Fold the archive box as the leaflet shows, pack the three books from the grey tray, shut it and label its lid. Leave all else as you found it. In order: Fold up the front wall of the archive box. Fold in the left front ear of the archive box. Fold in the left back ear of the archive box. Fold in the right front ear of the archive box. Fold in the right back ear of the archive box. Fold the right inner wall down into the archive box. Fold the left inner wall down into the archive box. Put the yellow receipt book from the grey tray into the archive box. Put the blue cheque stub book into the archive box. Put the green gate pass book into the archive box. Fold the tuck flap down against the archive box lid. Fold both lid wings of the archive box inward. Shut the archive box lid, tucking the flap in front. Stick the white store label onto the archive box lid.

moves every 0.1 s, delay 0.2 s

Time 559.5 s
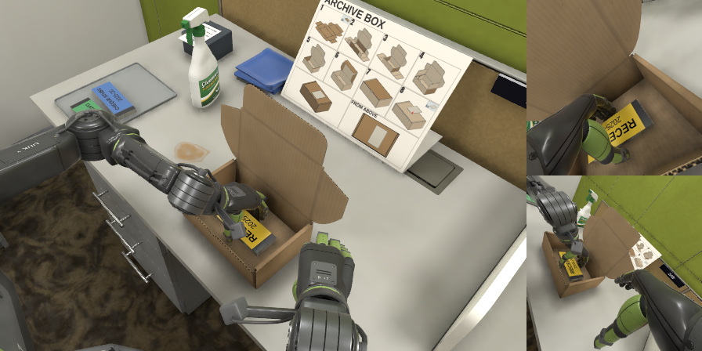C549 R522650328504597525517474595096t515488623i521606624m504606626r487607622l472604602e503647228 L495689379500600501427501432076t515498625i521406626m504407625r487407622l472408608e415650408

Ll499498499
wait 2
L499477500
L499455500
L497449502
L493454505e499475504
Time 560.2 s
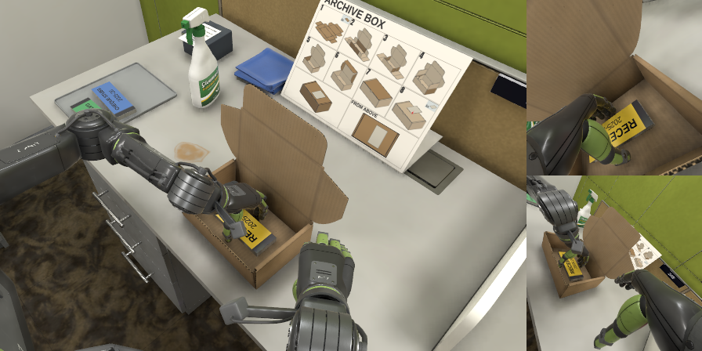C549 R522650328504597525517474595096t515488623i521606624m504606626r487607622l472604602e503647228 L495686379500600501427500432075t515498624i521408626m504408625r488408622l473410609e416649408

L486462512
L479472518
L471482525
L465489531
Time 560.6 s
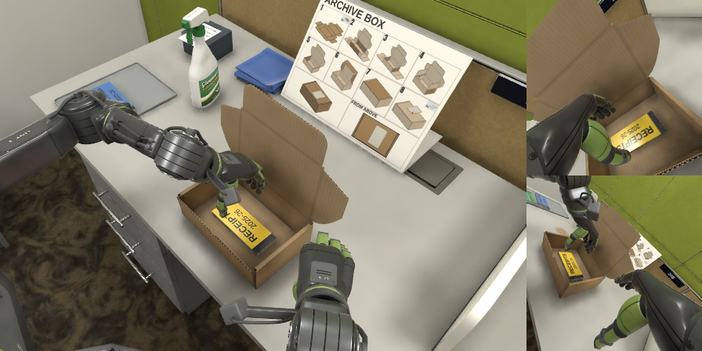C549 R522650328504597526517474595096t515488623i521606624m504606626r487607622l472604602e503647228 L492666381500600501427501432075t515498624i521408626m504408625r488408622l473410609e415639410

L462494533
L461496534e454500520
L460496534e452500517
L460496534e449499514
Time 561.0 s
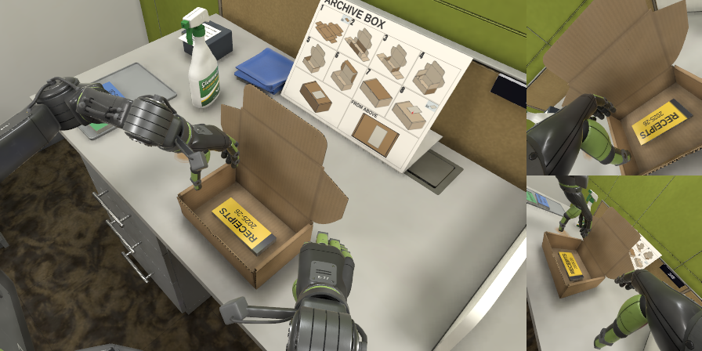C549 R522650328504597525517474595096t515488623i521606624m504606626r487607622l472604602e503647228 L478660393500600501427501432075t515498624i521408626m504408625r488408622l473410609e400638419

L461497535
L462498536
L463501537
L464502538m500499500r500499500l499496499
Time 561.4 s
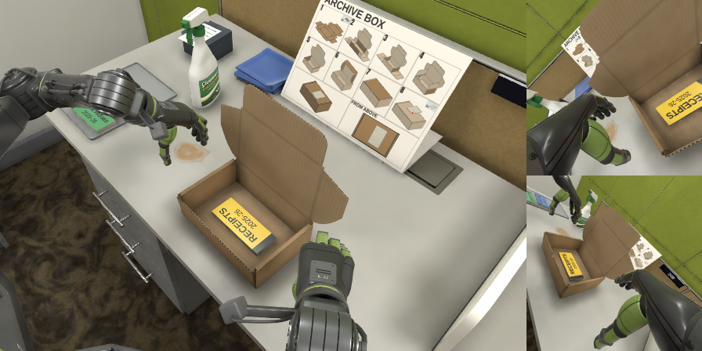C549 R522650328504597526517474595096t515488623i521606624m504606626r487607622l472604602e503647228 L460659409501600501427501432075t515498624i521408626m504408625r488408622l473410609e377638425

L465504538
L467505538500501500500t500501500i500499500l500496498
L467505539
L466504539
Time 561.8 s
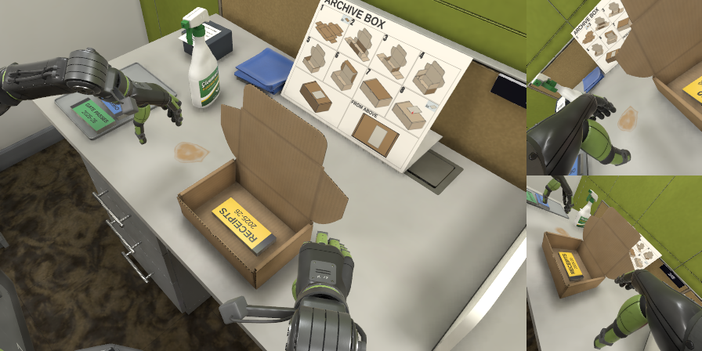C549 R521650328504597525517474595096t515488623i521606624m504606626r487607622l472604602e503647228 L444661426501600501427501432075t515498624i521408626m504408625r487407622l472408608e355638425

L466505538500500501500l499497499
L467505538500501501500m500499500r500499500l499496499
L467504539
L467505539t500501500i500499500
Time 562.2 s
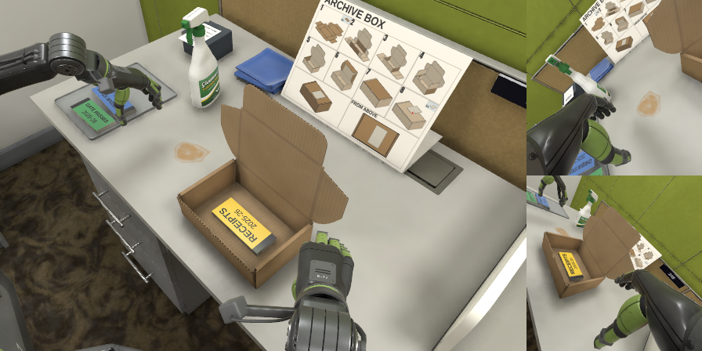C549 R521650328504597525517474595096t515488623i521606624m504606626r487607622l472604602e503647228 L430663443500600500426500433077t515499624i521407626m504408625r487407622l473409608e338637420

L467505538500501500500
L467505538m500499500r500499500l500499500
L467505538
L467505538501501500500i500499500l500499500
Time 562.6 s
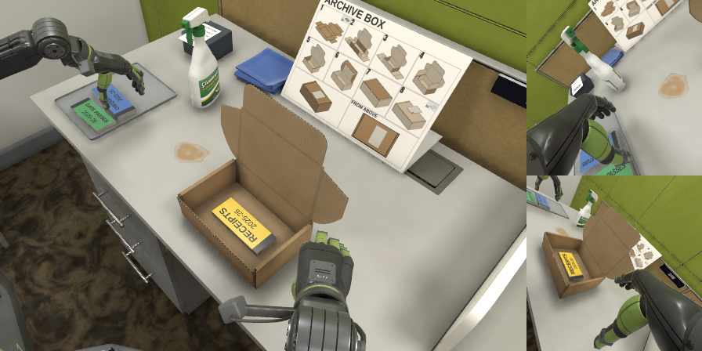C549 R521650328504597525517474595096t515488623i521606624m504606626r487607622l472604602e503647228 L415666461500600500425500434078t515500624i521407626m504407625r487406622l472405607e329634415

L467505538
L469504535
L482502521500500500500
L495499506
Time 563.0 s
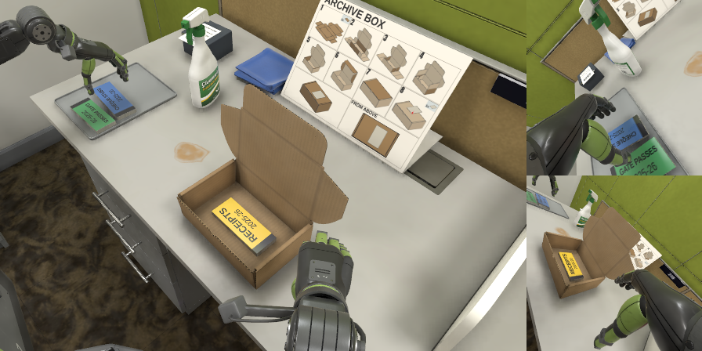C549 R521650328504597525517474595096t515488623i521606624m504606626r487607622l472604602e503647228 L400669478500600500424500435079t515500624i521406626m504406625r487406622l472405607e326633413

L500498499
hold
hold
hold
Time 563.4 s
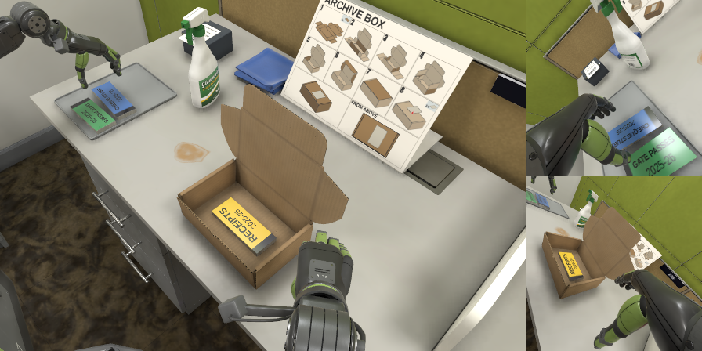C549 R521650328504597525517474595096t515488623i521606624m504606626r487607622l472604602e503647228 L395669484500600500424500435079t515500624i521406626m504406625r487406622l472404607e326633414

L501499499
L501498498
L501498498
hold
hold
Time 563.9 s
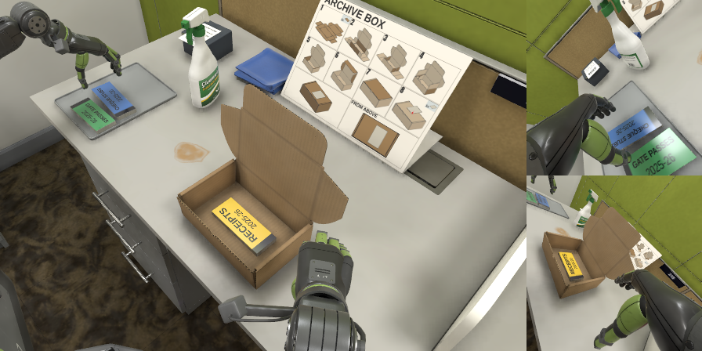C549 R521650328504597525517474595096t515488623i521606624m504606626r487607622l472604602e503647228 L396669484500600500424500435079t515500624i521406626m504406625r487406622l472404607e326633414

L504513501t500496500i500503500m500504500r500504500l500502501
L507526504t500495500m500505500
L507529504t500495500i500503500m500505500r500504500l500503501
L505524503i500503500r500503500l500504502
L503521501
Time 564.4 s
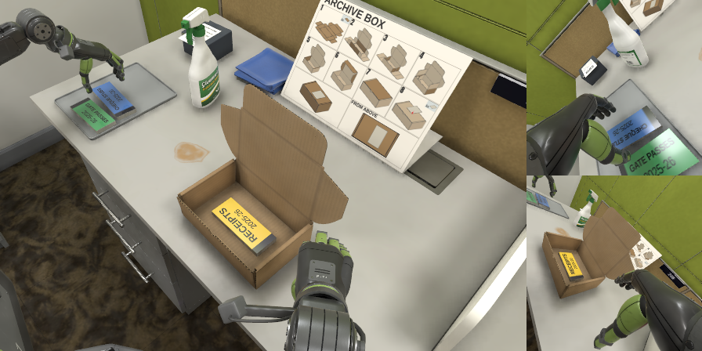C549 R521650328504597525517474595096t515488623i521606624m504606626r487607622l472604602e503647228 L397675485500600500424500435074t515497624i521408626m504409625r487409622l472406607e327634415

L501518500t500498500i500499500
L501516499t500493500i500501500m500502500
L500514499t500498500i500499500m500501500
L500507499t500502500i500502500m500499500
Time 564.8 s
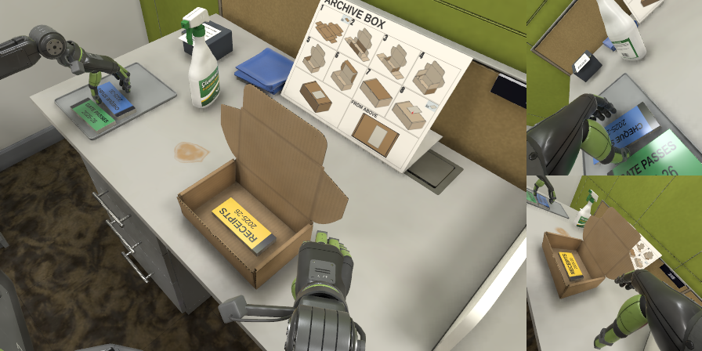C549 R521650328504597525517474595096t515488623i521606624m504606626r487607622l472604602e503647228 L399686486500600500424500435069t515494624i521410626m504412625r487411622l473411609e329636415

L500501499m500499500
hold
hold
Lt500499500i500503500m500501500r500502500l499500500
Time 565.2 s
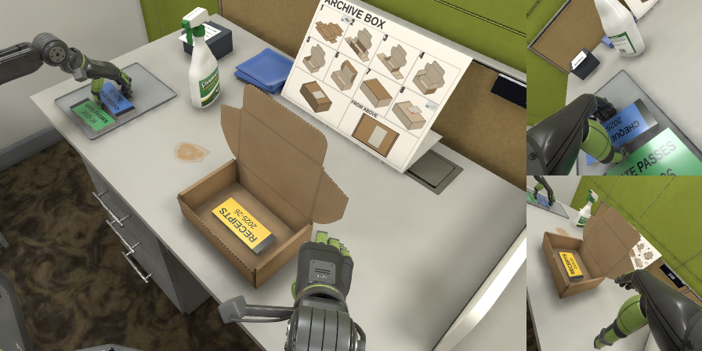C549 R521650328504597525517474595096t515488623i521606624m504606626r487607622l472604602e503647228 L399689486501600501424501435066t515493624i521411626m504413625r487411622l473411609e329636415

L500499499t500495500i500501500r500505500l500503500
Lt501485499i500506500m500504500l500503500
Lt502474496i500512499m500508499r500504500l500502499
Lt502469494i499517499m500511499r500504500l499501498
Li499516498m500511498r500505499l499500498
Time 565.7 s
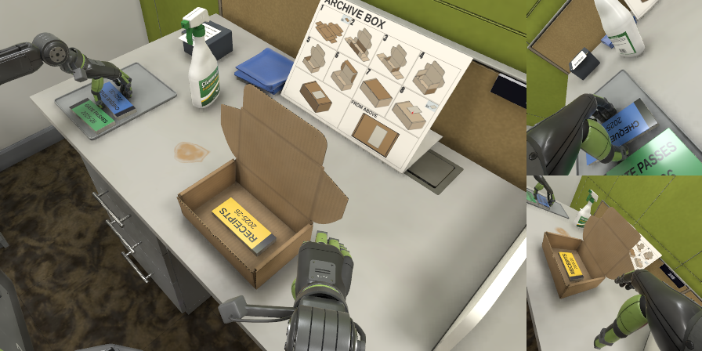C549 R521650328504597525517474595096t515488623i521606624m504606626r487607622l472604602e503647228 L399689486501600501424501435060t515488624i521413626m504414625r488415622l473417611e329636415

Lt501472493i500519498m501514498l499503498
L500496499r501505499
L499484498t501471492l500502500
L498470497m500512498
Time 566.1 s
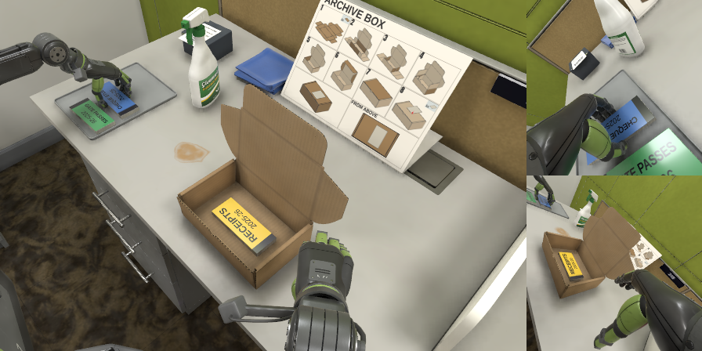C549 R521650328504597525517474595096t515488623i521606624m504606626r487607622l472604602e503647228 L399689486500600501424501435052t516483624i521416625m504416625r487417621l473419609e329636415

L499461496
L502459495
L507463489
L513469482
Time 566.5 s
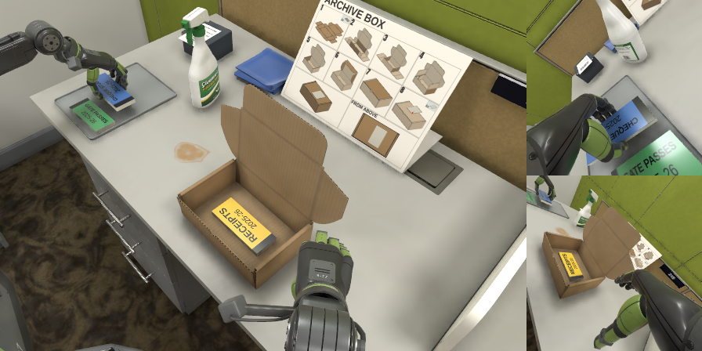C549 R521650328504597525517474595096t515488623i521606624m504606626r487607622l472604602e503647228 L398679485500600500424500435052t516484624i521417625m504417625r488417621l473421609e328635415

L520477473
L527484466500499500500
L530491461
L532494459
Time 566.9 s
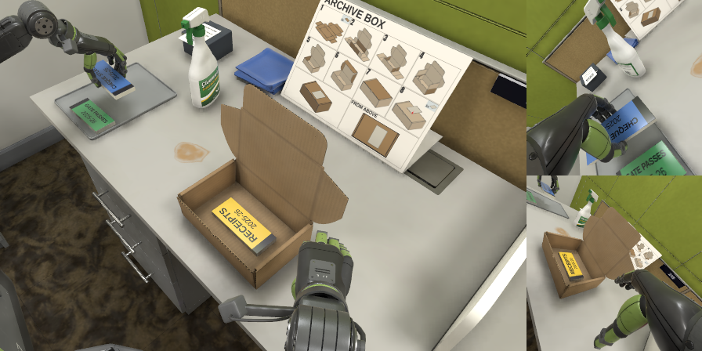C549 R521650328504597525517474595096t515488623i521606624m504606626r487607622l472604602e503647228 L404666478500600500424501435052t516484624i521417625m504417625r488417621l473421609e328634415

L533495458500499500500
Re501500500 L533494458t500470492i499517498r500504500e514502507
L532494458
L532494459
